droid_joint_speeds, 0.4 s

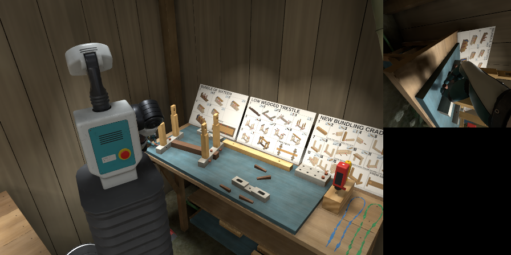R joints 36 -6 46 -57 -97 48, 487 -310 48, -58 -35 -74, 52 -85 0, 4, tips 17 33 124, 16 58 125, 7 45 63, -11 43 57, -22 42 51. Torso joints 422. Base. Camera -1028 91 960, 81 -36 -47, -43 -90 -7

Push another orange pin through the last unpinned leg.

[-0.05, 0.01, 0.09, -0.01, -0.02, -0.05, 1.00, 0.000, 0.000, 0.000, 0.000, 0.000, 0.000, 0.000, 0.000, 0.000, 0.000, 0.000, 0.000, 0.000, 0.000, 0.000, 0.000, 0.000, 0.000, 0.000]
